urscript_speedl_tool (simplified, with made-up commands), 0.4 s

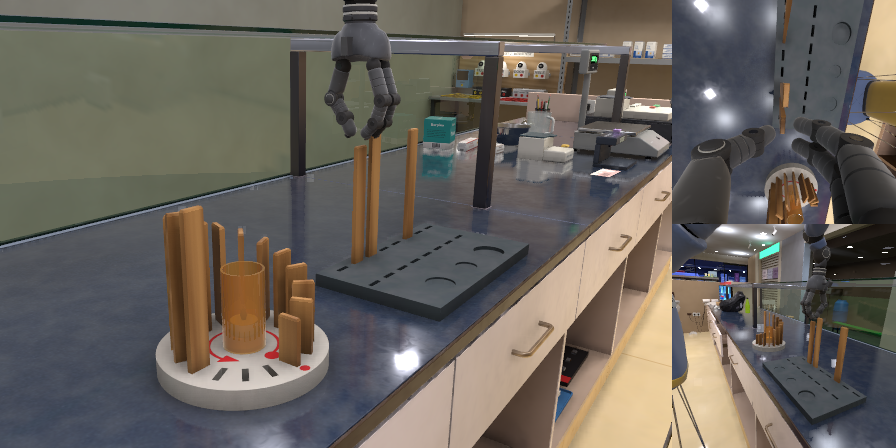R 47 140 1107, 3 100 -3, 81 -5 -58, 22, tips 0 -23 177, 15 22 178, -15 21 178. Base. Camera 423, 0 28 96, 100 -2 0

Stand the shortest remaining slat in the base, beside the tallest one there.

speedl(in_tool([-0.001, -0.003, 0.059, 0.00, 0.00, 0.02]), a=5)
rq_move(230)
set_thumb([0.000, 0.013, -0.005])
set_index([0.000, -0.010, -0.002])
set_middle([0.000, -0.012, -0.003])
set_base([0.000, 0.000, 0.000])
